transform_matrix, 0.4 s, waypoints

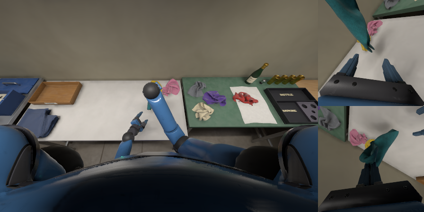R 529 32 401, 62 -1 -78, -52 75 -42, 7. L 442 124 174, 84 -31 -45, -54 -47 -70, 70. Base. Head 0 60. Camera 97 0 950, 50 0 -87, 0 -100 0
right matrix: -0.590 -0.518 0.620 0.529 -0.667 0.745 -0.012 0.032 -0.456 -0.420 -0.785 0.401; gripper: 0.007
left matrix: -0.004 -0.541 0.841 0.442 -0.828 -0.469 -0.306 0.124 0.560 -0.698 -0.446 0.174; gripper: 0.070
base: 0.000 0.000 0.000
head: 0.001 1.048

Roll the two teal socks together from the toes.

right matrix: -0.524 -0.553 0.647 0.527 -0.724 0.689 0.002 0.035 -0.448 -0.468 -0.762 0.411
left matrix: 0.055 -0.519 0.853 0.436 -0.735 -0.600 -0.318 0.118 0.676 -0.609 -0.414 0.177
